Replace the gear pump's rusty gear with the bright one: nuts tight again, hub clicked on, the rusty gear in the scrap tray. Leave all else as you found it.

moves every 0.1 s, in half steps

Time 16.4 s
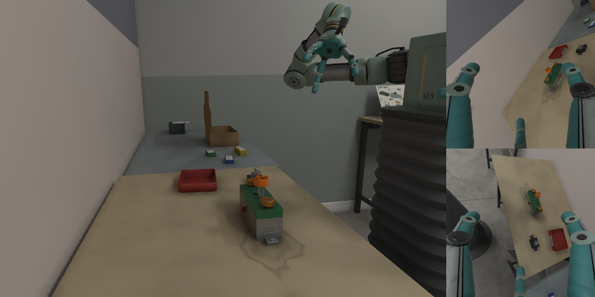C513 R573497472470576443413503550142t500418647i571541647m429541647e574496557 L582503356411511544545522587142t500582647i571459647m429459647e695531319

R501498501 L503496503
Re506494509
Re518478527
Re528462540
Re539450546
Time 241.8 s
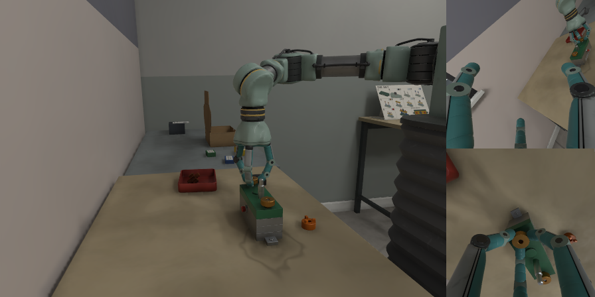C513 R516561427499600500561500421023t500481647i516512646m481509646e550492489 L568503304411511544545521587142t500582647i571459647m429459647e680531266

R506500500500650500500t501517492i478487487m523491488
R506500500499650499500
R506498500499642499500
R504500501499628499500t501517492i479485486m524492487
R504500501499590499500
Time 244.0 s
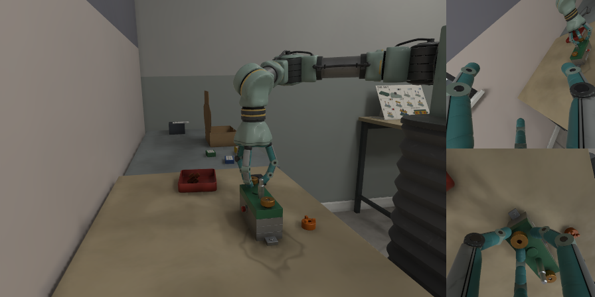C513 R516562427500600500568500427038t500473647i523514647m476514647e550492488 L568503303411511544545521587142t500582647i571459647m429459647e680531266

R503498503500352500500
R501498501500352500500
R503498503500352500500e499468493
R501496501500354500500
R501496501499354501500
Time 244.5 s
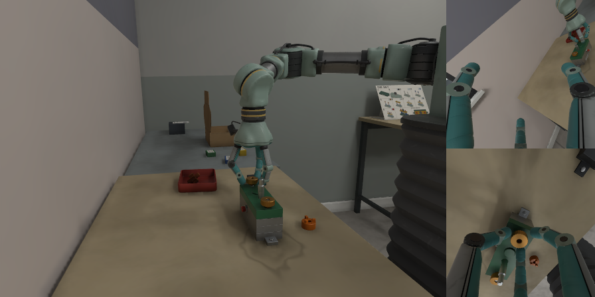C513 R517561427500600500598500519038t500473647i523514647m476514647e550486487 L568503303411511544545521587142t500582647i571459647m429459647e680531266

R501496501500354500500
R501496501499352499500
R503498503500352500500
R503498503499352499500
R503498503500354500500
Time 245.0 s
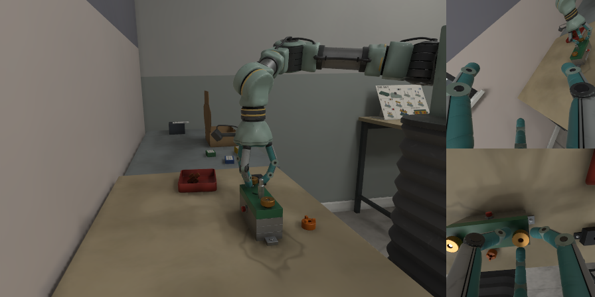C513 R516561427500600500536500593038t500473647i523514647m476514647e550482486 L568503303411511544545521587142t500582647i571459647m429459647e680531266

R501498501500354500500
R501496501499354501500
R501496501500352500500
R503496503500352500500
R501496501500352500500
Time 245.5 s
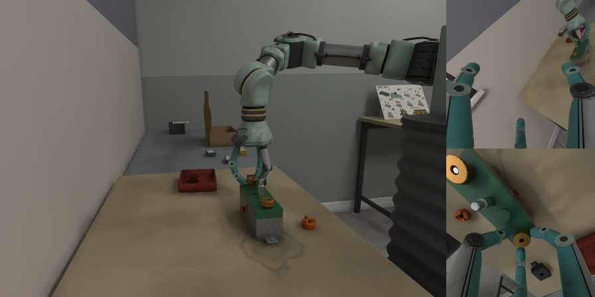C513 R516561427500600500440500580038t500473647i523514647m476514647e550479485 L568503303411511544545521587142t500582647i571459647m429459647e680531266

R501498501499354499500
R503498503500354500500
R501498501500356500500
R503496503500370500500
R503498503500392500500
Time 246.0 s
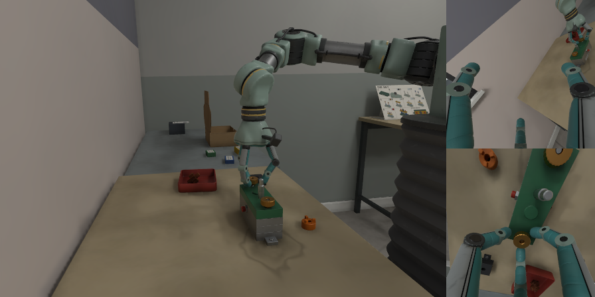C513 R517561427500600500400500494038t500473647i523514647m476514647e550476484 L568503303411511544545521587142t500582647i571459647m429459647e680531266

R501498501500430500500
hold
hold
hold
hold
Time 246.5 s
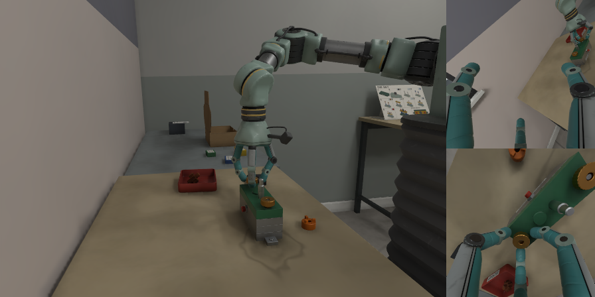C513 R516561427500600500407500464038t500473647i523514647m476514647e550476483 L568503303411511544545521587142t500582647i571459647m429459647e680531266

hold
Rt500506500i496497500m505497500
R503496503500502500500
Rt500506500i496497500m505497500
R503498503500504500500t500506500i495497500m501500500
R503498503t500505500i495497500
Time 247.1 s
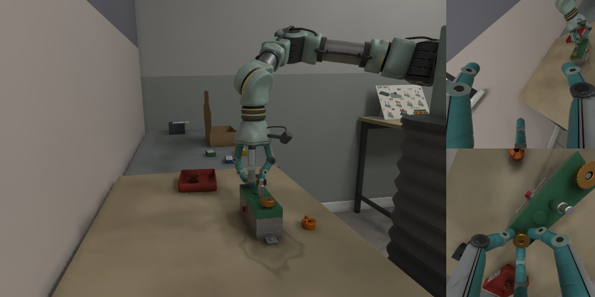C513 R516561427500600500406500465027t500481647i519511647m480512647e550475483 L568503303411511544545521587142t500582647i571459647m429459647e680531266

R503498503500506500500t500503499i496497498m506496498
R500498503500516500500t500508496i489494494m513491494
R500498503500534500500t500512493i484491490m519488490
R501498501500570500500i484492491m517489491
R503498503499606501500i484493492
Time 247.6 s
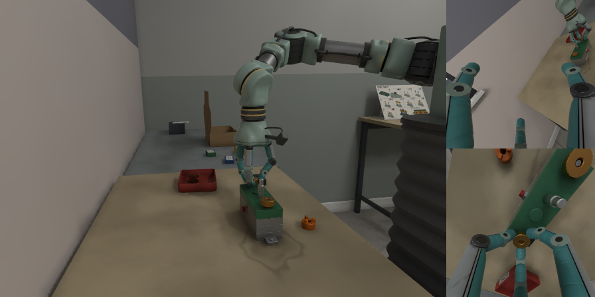C513 R516561427500600501401500488024t500482646i518509646m482511647e550476483 L568503303411511544545521587142t500582647i571459647m429459647e680531266

R503498503499632501500t500511495i484494492m516490492
R503496503499642501500
R503496503500646500500t500512495i482494492m517489491
R501498504500648500500t500513494i480493490m518488490
R503498506500648500500t500515493i477491488m520486488
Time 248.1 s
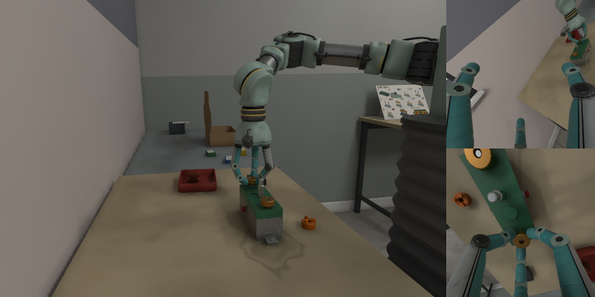C513 R516561427500600500434500575024t500482646i519509646m482511647e549479485 L568503303411511544545521587142t500582647i571459647m429459647e680531266

R503498506500648500500t500516492i476491487m521486487e499512501
R504496504500648500500
R506496506500650500500i476492487m520486488
R506498506500650500500
R506498506500648500500
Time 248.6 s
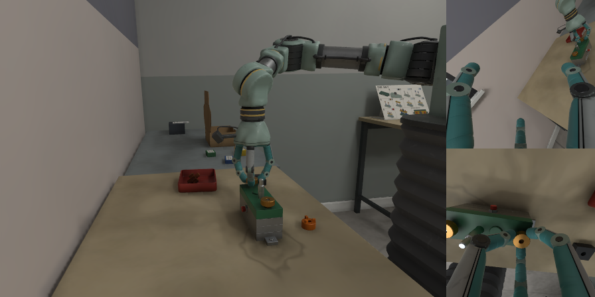C513 R516561427500600500529500596023t500482646i519509646m482511646e550482486 L567503303411511544545521587142t500582647i571459647m429459647e680531266

R507496504500648500500
R507496504500648500500
R507496504499648499500i476493488
R508498503499648499500
R508498503499648499500
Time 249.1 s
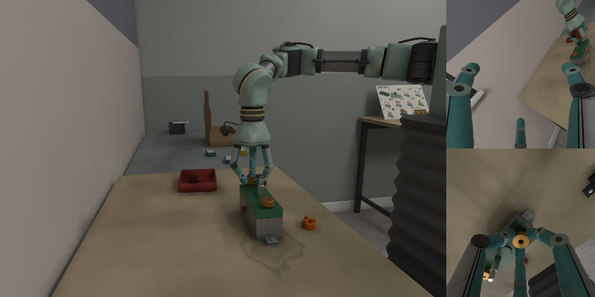C513 R516561427500600500597501525023t500481646i518508646m482510646e550486488 L567503303411511544545521587142t500582647i571459647m429459647e680531266

R508496503501648499500
R508496500501648499500
R508498500501648499500i477494488
R508498500500648500500
R507496499500648500500
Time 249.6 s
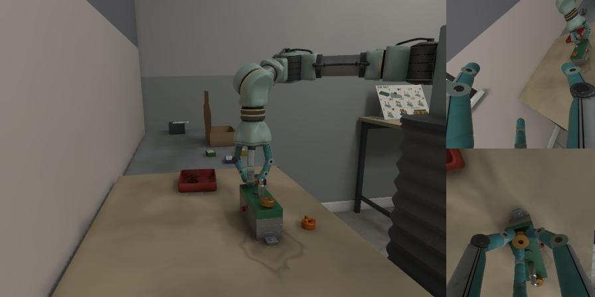C513 R516561427499600500572501431023t500481646i517509646m480509647e550491488 L568503304411511544545521587142t500582647i571459647m429459647e680531266

R506496500499648499500m523489487e500522500
R506496500499648499500
R504498499500648500500
R504496499500646500500
R504498499500630500500
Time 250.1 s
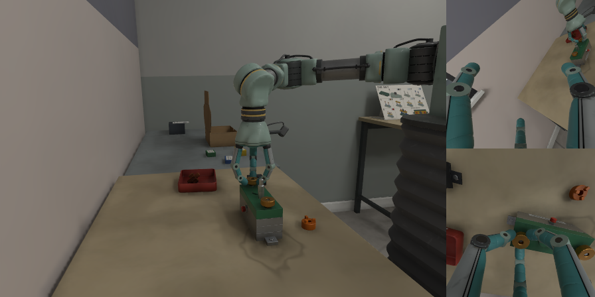C513 R516561427500600500480500402023t500482646i516510646m480509647e550496489 L568503304411511544545521587142t500582647i571459647m429459647e680531266

R503496500500608500500
R503496500500570500500
R501496501500538500500t500513494i482493491m521491490
Rt500511495i485495493m518493492
hold
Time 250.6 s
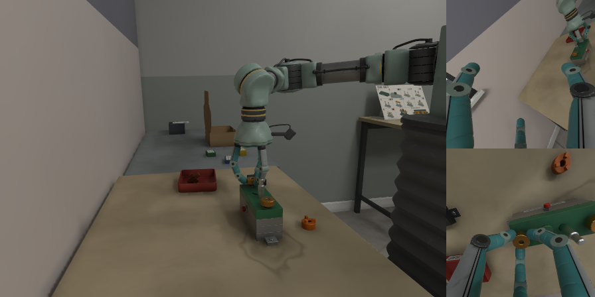C513 R517561427500600501443500418024t500482646i517510646m481511647e550499489 L568503303411511544545521587142t500582647i571459647m429459647e680531266

Rm518492491
hold
Rt500505497i492497496m509496496
R503498500500498500500t500500501i499500500m500500501
R503498500500490500500t500499500i501501500m499501500
R503498500500478500500t500498500i502501500m498501500
R501498501500448500500t500497499i503502499m497502499
R501498501500412500500t500494500i504503500m496503500
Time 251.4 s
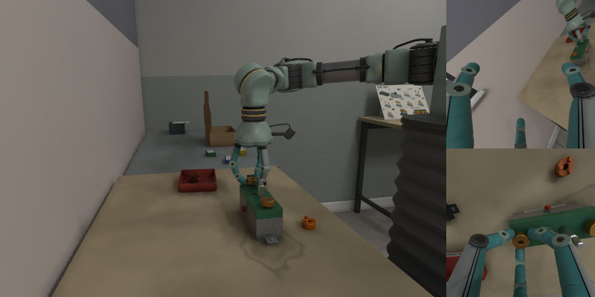C513 R517561427500600500452500412030t500479646i519511646m478512647e550498489 L568503303411511544545521587142t500582647i571459647m429459647e680531266

R501498501500380500500t500494500i504502500m497502499
R501498501500362500500m500501499
R503498503499354499500m501500500
R503496503499352499500
R501498501500352500500
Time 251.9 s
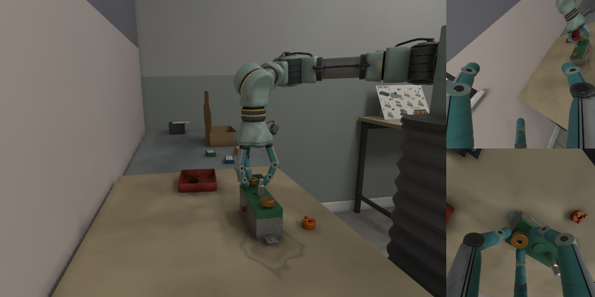C513 R517561427500600500539500408038t500473646i523513646m476514647e550493489 L568503303411511544545521587142t500582647i571459647m429459647e680531266

R501496501499352501500
R501498501500352500500
R501496501500352500500
R503498503500352500500
R503498503500352500500
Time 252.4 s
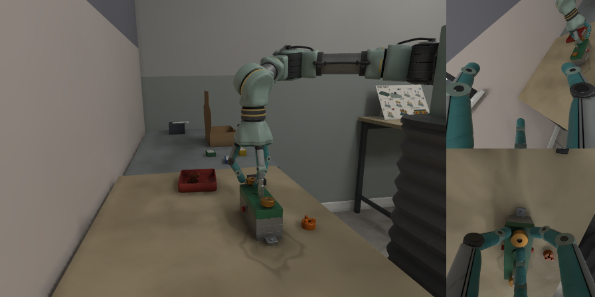C513 R516561427500600500599500485038t500473646i523513646m476514647e550488488 L568503303411511544545521587142t500582647i571459647m429459647e680531266

R503498503500352500500
R501498501500352500500
R501498501500352500500
R501498501499352499500
R503498503500352500500
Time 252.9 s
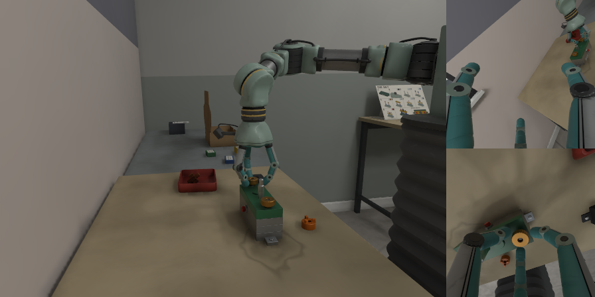C513 R516562427500600500565500576038t500473646i523513646m476514647e550484487 L568503303411511544545521587142t500582647i571459647m429459647e680531266

R501496501499352499500
R501496501499350501500
R501498501500350500500
R503498503500350500500
R503498503500352500500
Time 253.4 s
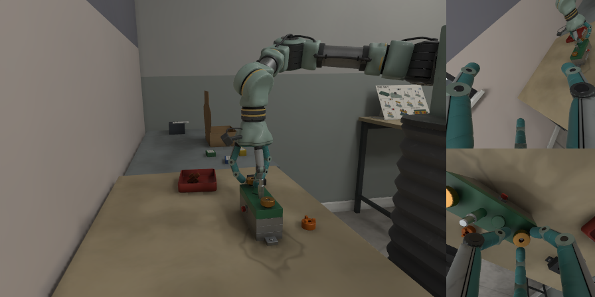C513 R516561427500600500468500595038t500473646i523513646m476514647e550480485 L568503303411511544545521587142t500582647i571459647m429459647e680531266

R503498503499352499500
R501498501500352500500
R501496501500352500500
R501498501500352500500
R501498501500362500500
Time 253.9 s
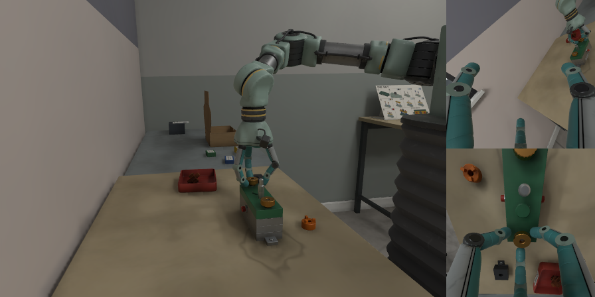C513 R517561427500600500403500522038t500473646i523513646m476514647e550477484 L568503303411511544545521587142t500582647i571459647m429459647e680531266

R503498503500378500500
R501496504500410500500
R503498503500446500500
R501498501
hold
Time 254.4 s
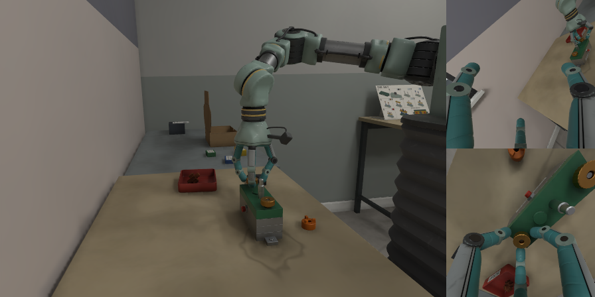C513 R516561427500600500407500464038t500473646i523513646m476514647e550476484 L568503303411511544545521587142t500582647i571459647m429459647e680531266

hold
hold
Rt500504500i497498500m504498499
R503498503500502500500t500505500i496498500m505497499
R503498503500504500500i496498500m505497500
Rt500505500i496498500m504498500
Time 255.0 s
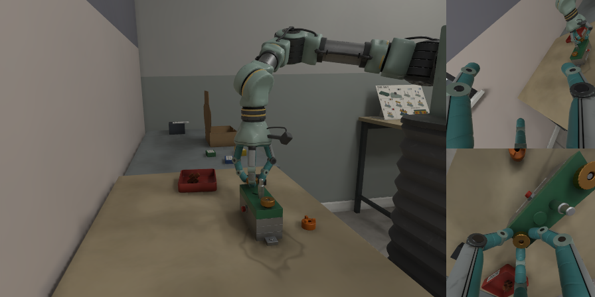C513 R516561427500600501407500464030t500477646i520512646m480512647e550476483 L568503303411511544545521587142t500582647i571459647m429459647e680531266

R503498503499504499500t500505500i496498500m499500500
R503498503499506499500t500505500i501500500
R503498503500518500500t500501500i498499499m503498499e499498496
R501498501500534500500t500506497i490494495m512493495
R501498501500570500500t500512494i481489491m519489491
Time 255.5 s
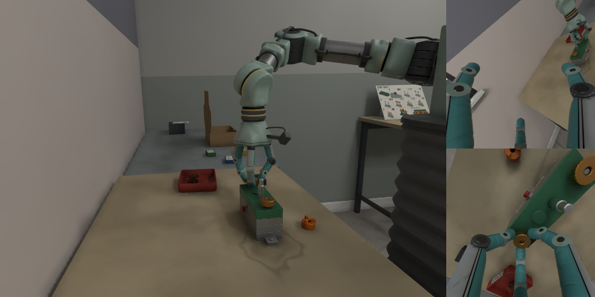C513 R517561427500600500404500472026t500482646i519511646m481511646e550476483 L568503303411511544545521587142t500582647i571459647m429459647e680531266

R501498501500604500500t500513493i480489489m519489490
R501498501499630501500t500510495i484492492m515491493
R503496503501642501500m514491493
R503496503500648500500
R503498503500648500500i483493492
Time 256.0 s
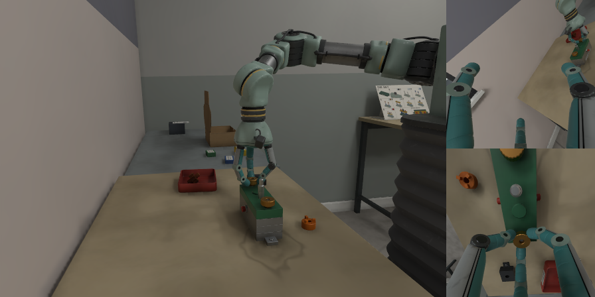C513 R516562427500600500414500552024t500482646i519509646m483511646e549478484 L568503303411511544545521587142t500582647i571459647m429459647e680531266

R503498503500648500500t500512494i481492490m515489491
R504496504500648500500t500514493i479491489m517488490
R504496504500648500500t500515492i477490487m519487489
R504496504500650500500
R504496504500648500500i476491487
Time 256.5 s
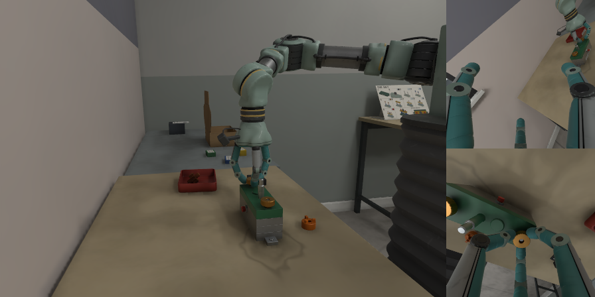C513 R516562427500600500499500600023t500482646i519509646m483510646e550482486 L567503303411511544545521587142t500582647i571459647m429459647e680531266

R504496504500648500500
R506496506500648500500e500512503
R507496504500648500500
R507496504500648500500
R506496503501648499500
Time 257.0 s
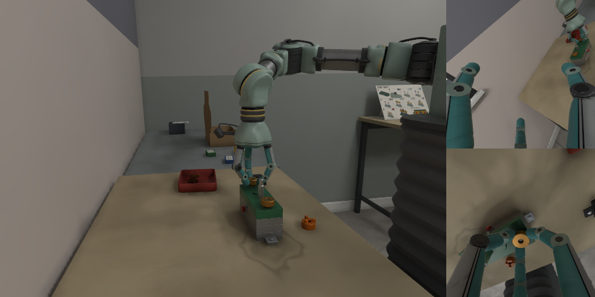C513 R516562427499600500584501554023t500481646i518508646m483509646e550484487 L567503303411511544545521587142t500582647i571459647m429459647e680531266

R506496503500648500500t501517492i478492488m519490490
R507496501499648499500
R507496501500648500500
R507498501499648499500
R507498501501648499500
